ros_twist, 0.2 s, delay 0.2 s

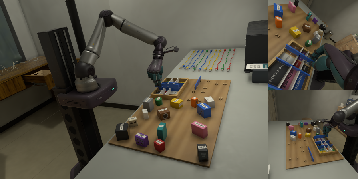R 422 174 858, 1 -4 -100, 1 -100 4, 0, tips 15 40 124, 24 54 126, 7 53 125, -9 41 58, -20 38 57. Base. Camera 861 -785 1300, -49 77 -40, 87 47 -17

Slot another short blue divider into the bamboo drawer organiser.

twist: {linear: {x: 0.001, y: 0.001, z: -0.009}, angular: {x: 0.00, y: 0.00, z: 0.00}}
gripper: {position: 0.000}
thumb: {thumb_x: 0.000, thumb_y: 0.000, thumb_z: 0.000}
index: {index_x: 0.000, index_y: 0.000, index_z: 0.000}
middle: {middle_x: 0.000, middle_y: 0.000, middle_z: 0.000}
ring: {ring_x: 0.000, ring_y: 0.000, ring_z: 0.000}
little: {little_x: 0.000, little_y: 0.000, little_z: 0.000}
cmd_vel: {linear: {x: 0.000, y: 0.000}, angular: {z: 0.00}}
